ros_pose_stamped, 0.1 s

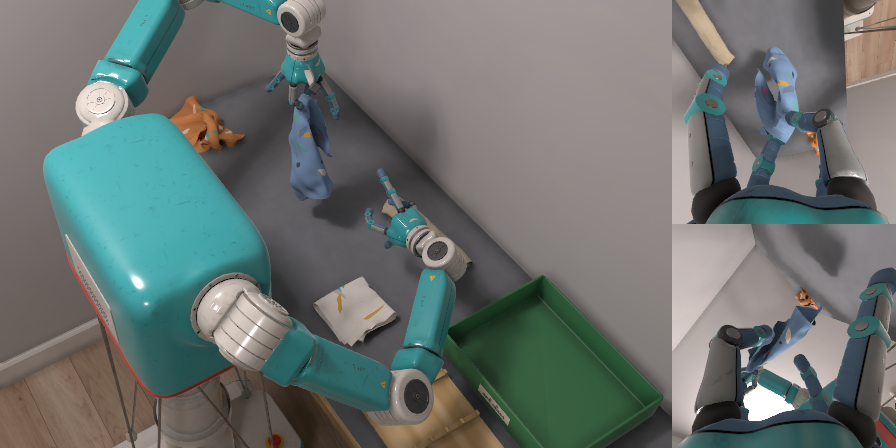R 474 -32 181, 3 97 -23, -100 3 0, 39, tips 0 -26 123, 95 0 110, 0 26 123, -93 0 112. L 411 167 350, 0 -1 -100, -89 -45 0, 0, tips 0 11 121, 75 0 121, 0 1 123, -83 0 119. Base. Camera -270 -937 1484, 37 53 -76, 83 -55 2
right_pose: {position: {x: 0.4744, y: -0.0319, z: 0.1811}, orientation: {x: -0.547, y: 0.563, z: 0.431, w: 0.445}}
right_gripper: {position: 0.0385}
right_thumb: {thumb_x: 0.0000, thumb_y: -0.0261, thumb_z: 0.1227}
right_index: {index_x: 0.0949, index_y: 0.0000, index_z: 0.1098}
right_middle: {middle_x: 0.0000, middle_y: 0.0258, middle_z: 0.1228}
right_ring: {ring_x: -0.0929, ring_y: 0.0000, ring_z: 0.1115}
left_pose: {position: {x: 0.4107, y: 0.1668, z: 0.3496}, orientation: {x: 0.853, y: -0.522, z: 0.003, w: 0.003}}
left_gripper: {position: 0.0000}
left_thumb: {thumb_x: 0.0000, thumb_y: 0.0108, thumb_z: 0.1209}
left_index: {index_x: 0.0754, index_y: 0.0000, index_z: 0.1214}
left_middle: {middle_x: 0.0000, middle_y: 0.0011, middle_z: 0.1230}
left_ring: {ring_x: -0.0831, ring_y: 0.0000, ring_z: 0.1188}
base: {forward: 0.0000, left: 0.0000, turn_left: 0.000}

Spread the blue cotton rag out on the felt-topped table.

right_pose: {position: {x: 0.4716, y: -0.0124, z: 0.1919}, orientation: {x: -0.553, y: 0.545, z: 0.449, w: 0.442}}
right_gripper: {position: 0.0313}
right_thumb: {thumb_x: 0.0000, thumb_y: -0.0221, thumb_z: 0.1217}
right_index: {index_x: 0.0969, index_y: 0.0000, index_z: 0.1086}
right_middle: {middle_x: 0.0000, middle_y: 0.0198, middle_z: 0.1208}
right_ring: {ring_x: -0.0963, ring_y: 0.0000, ring_z: 0.1090}
left_pose: {position: {x: 0.4107, y: 0.1669, z: 0.3496}, orientation: {x: 0.853, y: -0.523, z: 0.003, w: 0.003}}
left_thumb: {thumb_x: 0.0000, thumb_y: -0.0068, thumb_z: 0.1093}
left_index: {index_x: 0.0751, index_y: 0.0000, index_z: 0.1216}
left_middle: {middle_x: 0.0000, middle_y: 0.0302, middle_z: 0.0971}
left_ring: {ring_x: -0.0849, ring_y: 0.0000, ring_z: 0.1176}
base: {forward: 0.0002, left: 0.0000, turn_left: 0.000}
